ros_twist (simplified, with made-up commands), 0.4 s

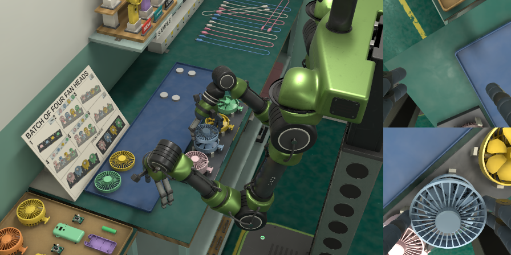R 417 -61 93, 1 0 -100, -57 -82 -1, 85, tips 0 -51 145, 12 51 147, -12 52 147. L 458 283 121, -1 0 -100, 82 -58 0, 103, tips 0 60 146, 12 -60 146, -12 -60 146. Base. Camera -18 1197 1348, 27 -68 -68, -93 -37 0

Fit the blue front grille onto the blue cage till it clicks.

right_twist: {linear: {x: -0.002, y: -0.002, z: -0.002}, angular: {x: 0.00, y: 0.00, z: 0.00}}
right_gripper: {position: 0.071}
right_thumb: {thumb_x: 0.000, thumb_y: 0.000, thumb_z: 0.000}
right_index: {index_x: 0.000, index_y: 0.000, index_z: 0.000}
right_middle: {middle_x: 0.000, middle_y: 0.000, middle_z: 0.000}
left_twist: {linear: {x: 0.001, y: -0.002, z: 0.001}, angular: {x: 0.00, y: 0.00, z: 0.00}}
left_gripper: {position: 0.103}
left_thumb: {thumb_x: 0.000, thumb_y: 0.000, thumb_z: 0.000}
left_index: {index_x: 0.000, index_y: 0.000, index_z: 0.000}
left_middle: {middle_x: 0.000, middle_y: 0.000, middle_z: 0.000}
cmd_vel: {linear: {x: 0.000, y: 0.000}, angular: {z: 0.000}}
